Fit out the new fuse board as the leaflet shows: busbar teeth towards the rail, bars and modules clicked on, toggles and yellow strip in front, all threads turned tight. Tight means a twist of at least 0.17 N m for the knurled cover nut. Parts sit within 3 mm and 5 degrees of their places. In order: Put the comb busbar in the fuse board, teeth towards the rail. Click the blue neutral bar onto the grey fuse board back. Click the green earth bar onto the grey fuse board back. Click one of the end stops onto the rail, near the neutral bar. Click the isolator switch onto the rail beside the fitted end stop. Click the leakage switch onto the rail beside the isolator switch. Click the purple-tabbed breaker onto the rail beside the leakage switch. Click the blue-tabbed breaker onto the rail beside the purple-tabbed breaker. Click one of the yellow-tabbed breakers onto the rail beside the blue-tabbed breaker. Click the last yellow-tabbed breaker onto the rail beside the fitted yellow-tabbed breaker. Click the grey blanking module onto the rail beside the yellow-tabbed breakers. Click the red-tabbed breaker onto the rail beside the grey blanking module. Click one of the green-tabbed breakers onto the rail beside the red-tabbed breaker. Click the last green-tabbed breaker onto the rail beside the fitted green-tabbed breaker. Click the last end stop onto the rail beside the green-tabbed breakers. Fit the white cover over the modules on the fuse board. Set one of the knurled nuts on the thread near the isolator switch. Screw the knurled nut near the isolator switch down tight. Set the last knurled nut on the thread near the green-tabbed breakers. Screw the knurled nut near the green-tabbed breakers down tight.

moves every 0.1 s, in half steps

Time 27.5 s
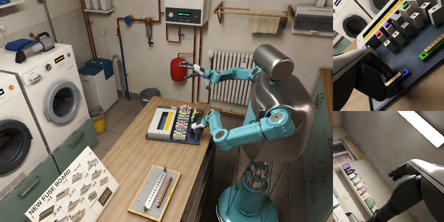C536 R525681610405522522472409471096t515488623i521606624m504606625e625712660 L548787576501600501598499480020t515470624i521435625m504435625e576727497

Lt500501501
hold
Lt500500501i500502500m500502500
L502502498t500496500i500504500m500504500
L504502498498500502500t500495500i500504500m500504500
Lt500495500i500505500m500504500
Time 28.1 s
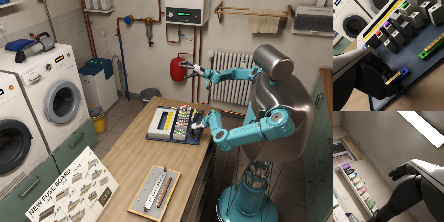C536 R525681610405522522472409471096t515488623i521606624m504606625e625712660 L548787575500600500598500480014t516468624i521438625m504438625e576727497

Lt499496500i500505500m500504500
Lt499500500i500503500m500505500
Lt500492497i500505498m500502499
Lt503474489i499515493m500506496
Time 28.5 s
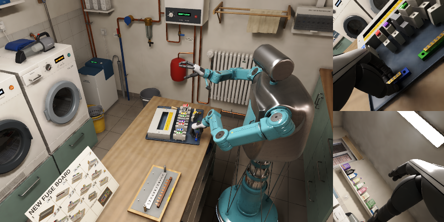C536 R525681611405522522472409471096t515488623i521606624m504606625e625712660 L548787575500600500598500480011t515467625i521441626m504441626e576727497

Lt505460479i498524488m500511494
Lt506458476i498527486m500514493
hold
Lt508460477m501514493
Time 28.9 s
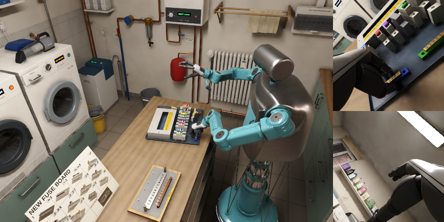C536 R525681611405522522472409471096t515488623i521606624m504606625e625712660 L549787575500600500598500480007t515463624i522442625m503440625e576727497

hold
hold
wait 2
Lt506460477
hold
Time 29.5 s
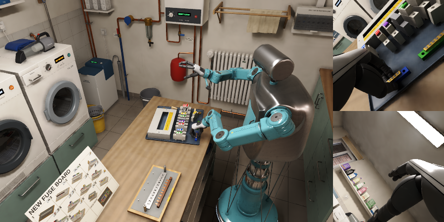C536 R525681611405522522472409471096t515488623i521606624m504606625e625712660 L549787575500600500598500480007t516463624i522441625m504441625e576727497

hold
hold
hold
L500476500
L500448500
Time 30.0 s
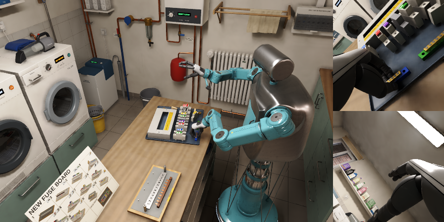C536 R525681611405522522472409471096t515488623i521606624m504606625e625712660 L549785575500600500598500480007t516463624i522441625m504441625e575727497

L500426500
L496418498500502500500
L482422480500504500500e468464476
L464434458500506500500e461456455
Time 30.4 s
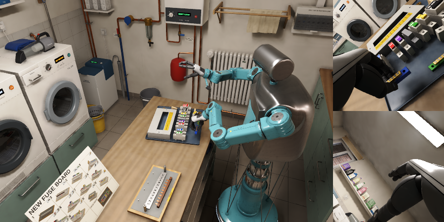C536 R526681611405522522472409471096t515488623i521606624m504606625e625712660 L547769574500600500598500478007t516463624i522441625m504441625e570721494

L443456435500506500500e461462431
L428476418500508498500e471474414
L421488409500508498500e480480407
L420494407500508500500
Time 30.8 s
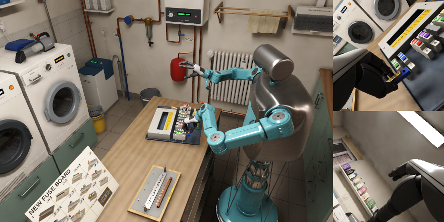C536 R525681611405522522472409471096t515488623i521606624m504606625e625712660 L533762557500600500596500473007t516463624i522441625m504441625e564715477

L419500409500510500500
L421504411500510500500
L427508416500508500500
L434508422500506500500e504484446
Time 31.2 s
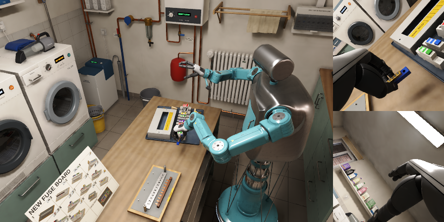C536 R525681610405522522472409471096t515488623i521606624m504606625e625712660 L516763538500600500594500466007t516463624i522441625m504441625e564712460

L446508438500506500500e504484460
L461508453
L479506476500502502500
hold
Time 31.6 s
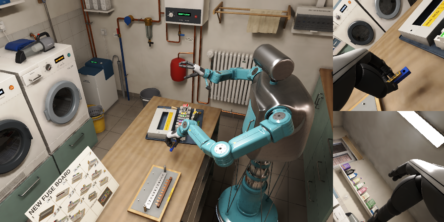C536 R525681610405522522472409471096t515488623i521606624m504606625e625712660 L507765528500600500593500464007t516463624i522441625m504441625e564710454

hold
hold
hold
hold
B502505500
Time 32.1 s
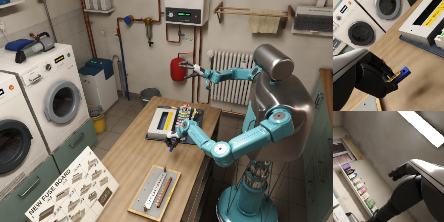C536 R525681610405522522472409471096t515488623i521606624m504606625e625712660 L507765528500600500593500463007t516463624i522441625m504441625e564710454

B507514500
B512524500
B516533501
B520541501
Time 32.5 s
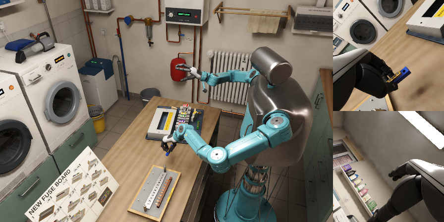C536 R518681599405522522472409471096t515488623i521606624m504606625e620712651 L500765517500600500593500464007t516463624i522441625m504441625e559710445

B523547500
B526553500
B528556501
B528558501
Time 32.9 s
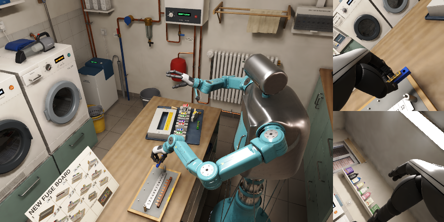C536 R504681576405522522472409471096t515488623i521606624m504606625e606712629 L486765494500600500593500464007t516463624i522441625m504441625e545710424

B528558501
B528557500
B526554500
B524549501
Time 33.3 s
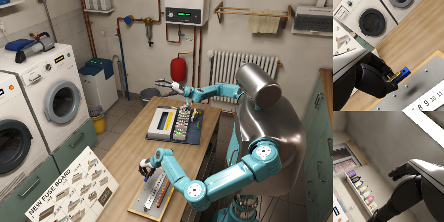C536 R489681552405522521472409471096t515488623i521606624m504606625e591712605 L471765470500600500593500464007t516463624i522441625m504441625e531710399

B521542501
L502498502 B517535500
B513527500
B508517500
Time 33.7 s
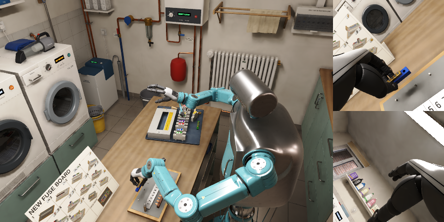C536 R480681539405522521472409471096t515488623i521606624m504606625e581712590 L463765456500600500593500464007t516463624i522441625m504441625e521710384

B504507500
hold
hold
hold
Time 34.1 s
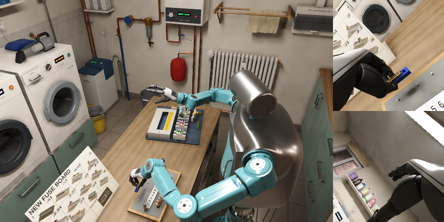C536 R480681539405522521472409471096t515488623i521606624m504606625e580712588 L462764456500600500593500464007t516463624i522441625m504441625e520710382

hold
hold
hold
L505520494502498504500
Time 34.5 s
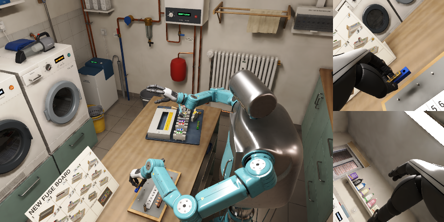C536 R480681538405522521472409471096t515488623i521606624m504606625e580712588 L462765456499600500593501464007t516463624i522441625m504441625e520710382

L509540489503496506500
L507556491
L502560496
L500550500500500502500
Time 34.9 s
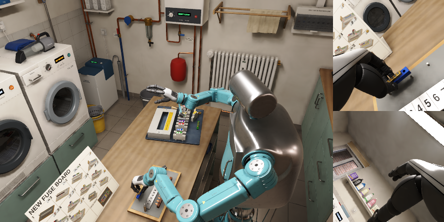C536 R480681538405522521472409471096t515488623i521606624m504606625e580712588 L463777454497600502594504466007t516463624i522441625m504441625e523716381

L500532500
L500516500
hold
hold
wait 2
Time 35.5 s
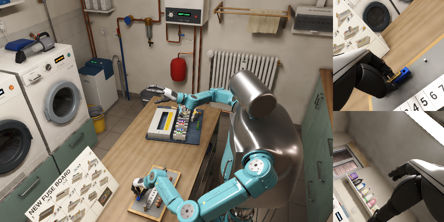C536 R480681538405522521472409471096t515488623i521606624m504606625e580712588 L463780454496600501594504466007t516463624i522441625m504441625e524718382

L500500500502502500500
L498504500
L498510500502502502500
L500512502
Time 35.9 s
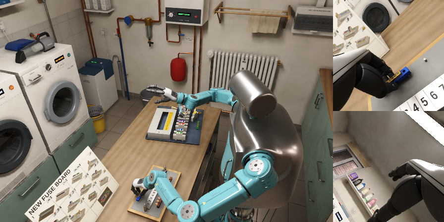C536 R480681538405522521472409471096t515488623i521606624m504606625e580712588 L463781454495600503593505465007t516463624i522442625m504441625e524719382

L500514500
L500514500
L500510500
hold
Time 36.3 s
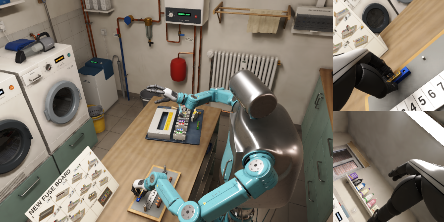C536 R480681538405522521472409471096t515488623i521606624m504606625e580712588 L463783454495600503593506464007t516463624i522442625m504441624e525720383

hold
Lt505469485i498521491m501510495
Lt502489496i499507497m500504498
Lt500501500i500499500m500499500
Lt500501500i500499500
Lt500501500i500498500m500498500
Lt500502500i500498500m500498500
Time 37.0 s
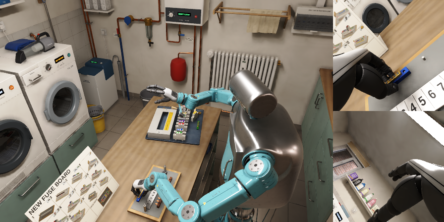C536 R480681538405522521472409471096t515488623i521606624m504606625e580712588 L463783455495600503593506464012t516466624i522439625m504439625e525720383

Lt500507500i500495500m500494500
Lt500508500i500495500
Lt500509501i500497500m500497500
Lt499508501
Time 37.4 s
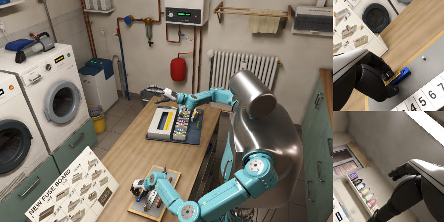C536 R480681538405522521472409471096t515488623i521606624m504606625e580712588 L463783455495600503593506464021t516470623i522434625m504434625e525720383

L502502500498500498500t499507502
L502480500497500494500t499507502
L502458498495502489500e482466498
L515462494t500499500
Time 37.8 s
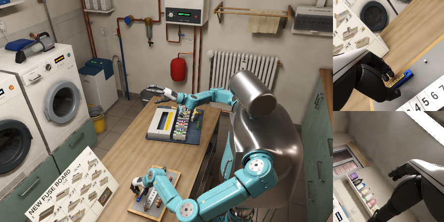C536 R480681538405522521472409471096t515488623i521606624m504606625e580712588 L463777454499600501593501464028t515477625i522434625m504434625e523716383

L529486489498500498500t500496499
L525506491
L508514497t500497500m500500501
L500516500
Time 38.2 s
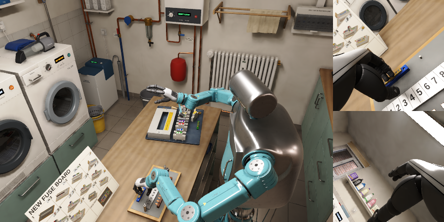C536 R480681538405522521472409471096t515488623i521606624m504606625e580712588 L467778453500600501593501464023t515473624i522436625m504434625e524716380

L500516502
L502522500
L504526500i499497501
L504526498i499496502
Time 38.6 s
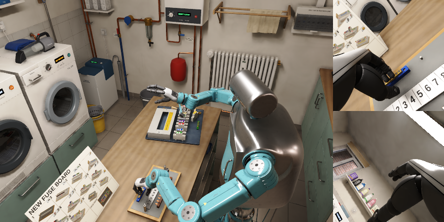C536 R480680538405522521472409471096t515488623i521606624m504606625e580712588 L467778453498600501593502464020t515472625i521438624m504437624e524717380

L504522498i499495502m500496502
L504510496i500493502
L504498496m500495502
L502498498i501493502
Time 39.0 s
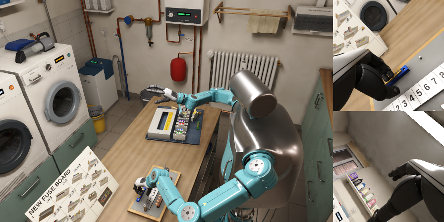C536 R480681538405522521472409471096t515488623i521606624m504606625e580712588 L467778453499600501593501464024t515472625i521433626m504433626e524717380

hold
L500500500
Lm500501500
L500504500i500499500
L500516500m500502499
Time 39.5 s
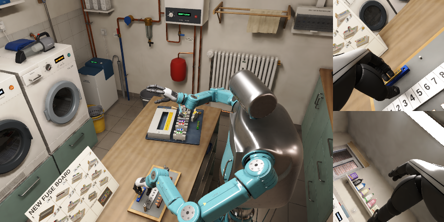C536 R480681538405522521472409471096t515488623i521606624m504606625e580712588 L467778453500600500593500464025t515472625i521432626m504433626e524716380

L500530500i500499500
L502534498i500499501
L504534496i500498501
Lm500499501
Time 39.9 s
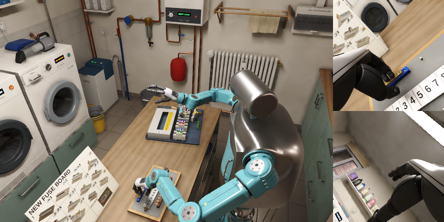C536 R481680538405522521472409471096t515488623i521606624m504606625e580712588 L466778454497600502593503464022t515472625i521437625m504435625e524717380

L506530497i501495502
L509514495m500498501
L508498497i501494502e494488499
L504496498i501495501
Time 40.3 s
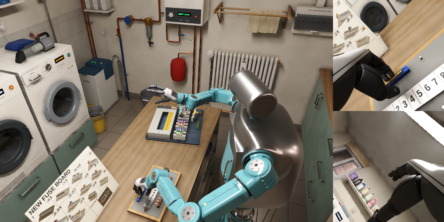C536 R480681538405522521472409471096t515488623i521606624m504606625e580712588 L467778453499600501593501464024t515472625i521433626m504434625e524717379

Li500497500
Li500500499
Li499502499m500501500
Lm500500499
Li500502500m500500499
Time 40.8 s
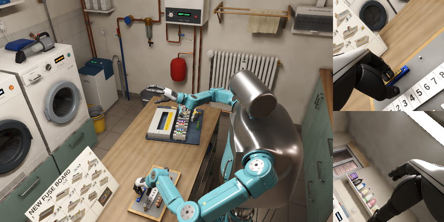C536 R480681538405522521472409471096t515488623i521606624m504606625e580712588 L467778453500600500593500464024t515472625i521433626m504434625e524716380

L500498500m500499500
L500496500m500500501
L500492500
L500478500
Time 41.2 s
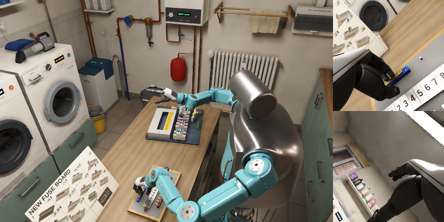C536 R480681538405522521472409471096t515488623i521606624m504606625e580712588 L467776453500600500593500464024t515472625i521434626m504434626e524715380

L500460500
L500440500
L502426502500498498500
L514426522500490498500
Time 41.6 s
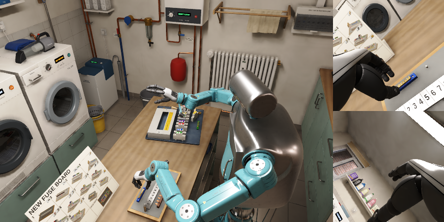C536 R480681538405522521472409471096t515488623i521606624m504606625e580712588 L468763453500600500594500465023t515472625i521434626m504434626e522711378

L527440545500482500500e478480536
L542464575498478500500e477494566
L552486592498476500500e482508591
L557500601500472500500e491516606
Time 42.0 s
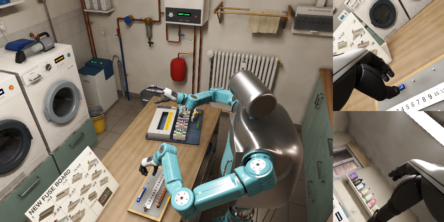C536 R480681538405522521472409471096t515488623i521606624m504606625e580712588 L477756470500600500598500482023t515472625i521434626m504434626e518709390

L560510599500470500500e500518613
L556516593500472500500e508520610
L549518582500474500500e515516600
L539518565500480500500e513502582
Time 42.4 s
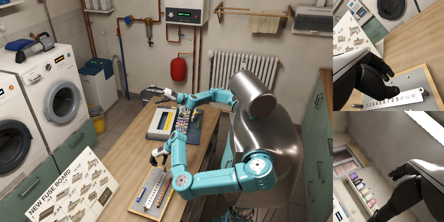C536 R480681538405522521472409471096t515488623i521606624m504606625e580712588 L489759489500600500600500502023t515472625i521434626m504434626e519713413

L529514547500486500500e508490559
L515508526e502490532
L503502508500498500500
hold
hold
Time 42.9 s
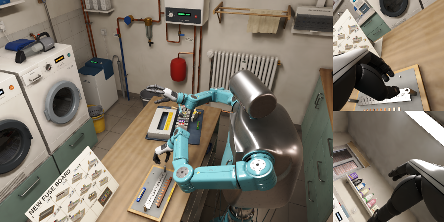C536 R480681538405522521472409471096t515488623i521606624m504606625e580712588 L492761493500600500600500507023t515472625i521434626m504434626e520712422

B500499500
B498495498
B496487495
B493477491
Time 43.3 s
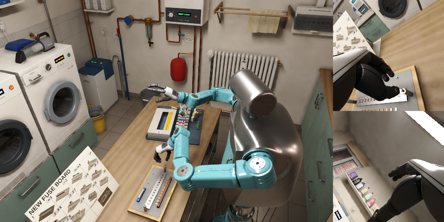C536 R482680543405522522472409471096t515488623i521606624m504606625e582712591 L493761498500600500600500506023t515472625i521434626m504434626e521712424

B490468487
B487460484
B484453482
B482448480
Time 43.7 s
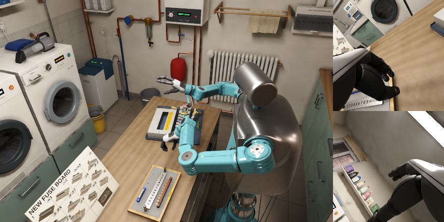C536 R495681567406522527470409472096t515488623i521606624m504606625e595712608 L504761522500600500600500501023t515472625i521434626m504434626e527712445

B481443478
B480439476
B479438475
B478437475
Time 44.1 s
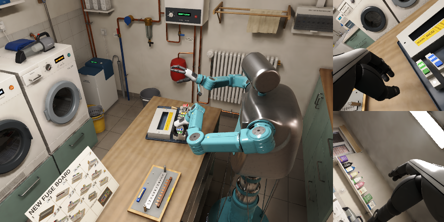C536 R515681601409522534468409475096t515488623i521606624m504606625e618712634 L521761555500600500600500493023t515472625i521434626m504434626e538712476

B479438475
B480440476
B481444477
B482448479
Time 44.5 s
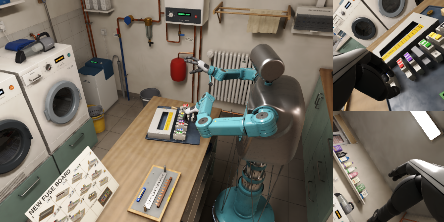C536 R538681633411522541467409477096t515488623i521606624m504606625e643712658 L540761586500600500599500486023t515472625i521434626m504434626e551712506

B485454482
L500500498 B488462485
B490470488
B493478491
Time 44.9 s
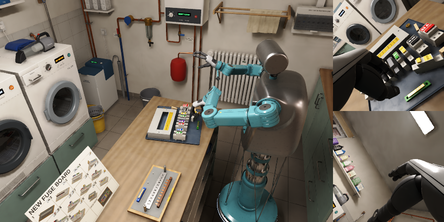C536 R553681651413522544466409479096t515488623i521606624m504606625e660712673 L553761604500600500598500482023t515472625i521434626m504434626e562712526

B496487495
hold
hold
hold
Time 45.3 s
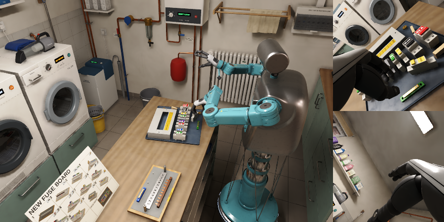C536 R554681652413522545465409479096t515488623i521606624m504606625e664712676 L554761606500600500598500481023t515472625i521434626m504434626e563712529

hold
hold
L500532502t500498500i500502500m500501500
L500566500t501493498i500505499m500503499
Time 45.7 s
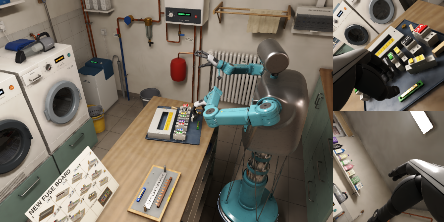C536 R554681653414522545466409479096t515488623i521606624m504606625e663712675 L554765606501600500598499481022t515471625i521435626m504434626e564713529

L502588500t500498500i500502500m500502500
L502594500
L500580500e522528504
L500554500t500501500e513516505
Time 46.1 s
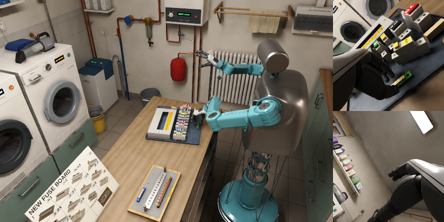C536 R554681653414522545466409479096t515488623i521606624m504606625e663712676 L554783607500600500598500481019t515470625i521436626m504436626e569721530

L496526502
L490508501
L488502501
L490504501
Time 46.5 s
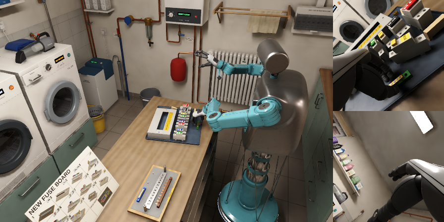C536 R554681653414522545466409479096t515488623i521606624m504606625e663712676 L552785607500600500598500481019t515470624i521436626m504436626e570721530

L496506502
L500508500
L500506500
hold
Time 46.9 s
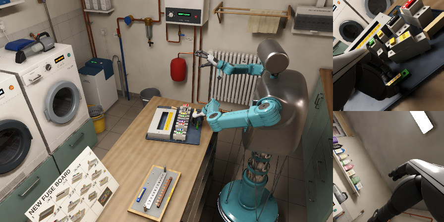C536 R554681653414522545466409479096t515488623i521606624m504606625e663712676 L552787607500600500598500481019t515470624i521436626m504436626e570722530

hold
L502500498t500497500i500504500m500503500
L504498496t500495500i500506500m500506500
Li500506500
L500500498t500495500i500506500m500506500
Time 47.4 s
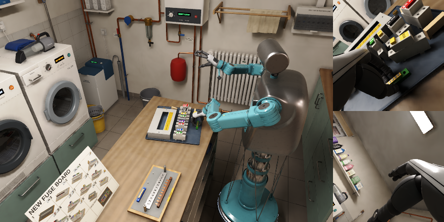C536 R554681653414522545466409479096t515488623i521606624m504606625e663712676 L553786607500600500598500481012t515467625i521441626m504440626e570722530

Lt500499499i500502499m500501499
Lt502482494i499512495m500506497
Lt504466484i498521489m501511494
Lt506457475i498528485m501515492
